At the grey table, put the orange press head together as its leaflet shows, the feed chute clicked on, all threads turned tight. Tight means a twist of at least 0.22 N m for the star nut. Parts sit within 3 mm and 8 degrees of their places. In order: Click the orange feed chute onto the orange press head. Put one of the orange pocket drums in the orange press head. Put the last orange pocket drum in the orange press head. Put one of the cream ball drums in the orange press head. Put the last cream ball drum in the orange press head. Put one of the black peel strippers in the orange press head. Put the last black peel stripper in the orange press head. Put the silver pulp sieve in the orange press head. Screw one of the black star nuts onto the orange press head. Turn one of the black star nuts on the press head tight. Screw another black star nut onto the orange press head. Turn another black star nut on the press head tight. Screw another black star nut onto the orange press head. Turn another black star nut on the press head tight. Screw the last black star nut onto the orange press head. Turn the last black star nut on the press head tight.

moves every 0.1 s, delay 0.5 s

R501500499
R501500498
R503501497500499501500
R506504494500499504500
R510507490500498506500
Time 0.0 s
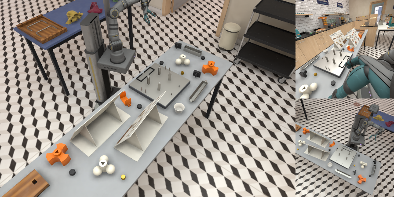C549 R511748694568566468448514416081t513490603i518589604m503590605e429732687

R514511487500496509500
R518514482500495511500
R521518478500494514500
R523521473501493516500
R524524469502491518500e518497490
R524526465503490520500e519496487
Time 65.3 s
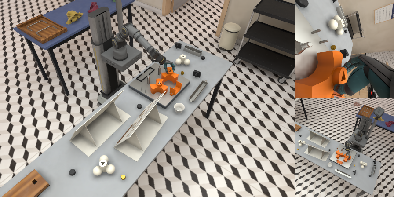C549 R549803584527588460584499554039t512514604i520568605m506563605e463741640

R499500500t500512498i500493499m500494499
Rt500501500i500501500m500499500
Rt500499500m500501500
Rt500499500i500502500m500501500
Rt500498500i500503500m500502500
Rt500497500i500504500m500502500
R500499500t501491500i500508500m500510499
Rt501493500i500506500
Ri500502500m500506500
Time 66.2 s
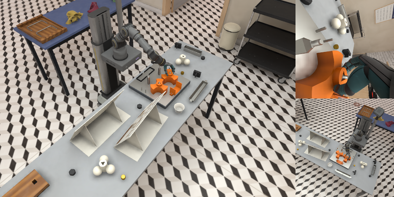C549 R549806584527588460584499554043t512511604i520569605m506565606e464742640

hold
Ri500498500
hold
hold
hold
R500492500t500497500i500504500m500504500
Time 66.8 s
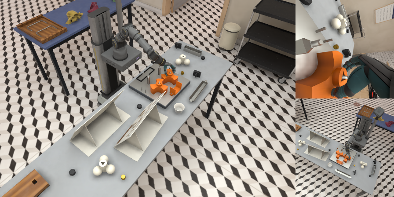C549 R549806584527588460584499554059t513503604i520575605m506575606e464742640

R501479502
R507471513500498500500t500497500
R516473531500494500500
R524481547500491500500
R528487555500490500500
R529491558499490500500
R529492558499490500500
R529493559500490500500
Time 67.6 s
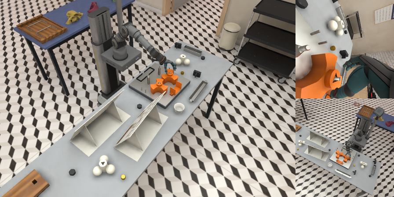C549 R553798590529588461582499557065t513500605i520578606m506578606e463740643

R530493559500489500500
R530493559500489500500
R530493558500489500500
R529493558500490500500
R529493558500490500500
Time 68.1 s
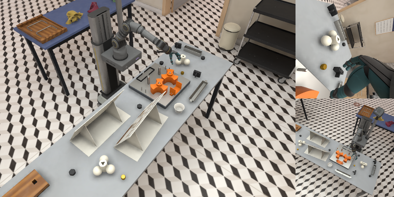C549 R564794614534587465573499568066t513500605i520578606m506578606e465737650

R527502553500491500500
R522517544500492500500
R515530530500494499500e515509506
R508534516e511507502
R502528505
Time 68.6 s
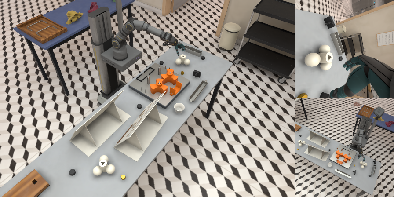C549 R577791640538587470561500579066t513500605i520578606m506578606e471739655

R500516500
hold
hold
hold
hold
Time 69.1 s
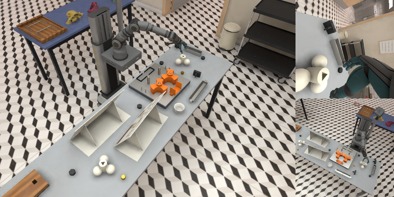C549 R584802653541587473555500584066t513500605i520578606m506578606e477742657

hold
R499499498
R499498498
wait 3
R500510500
R500521500
